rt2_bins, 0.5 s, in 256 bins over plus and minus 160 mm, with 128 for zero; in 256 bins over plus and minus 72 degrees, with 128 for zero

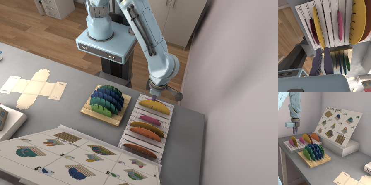R 423 453 921, 1 4 -100, 100 0 1, 8. Camera 779 448 1447, -56 -10 -82, -33 94 11

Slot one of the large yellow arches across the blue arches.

0 121 141 115 125 128 128 223
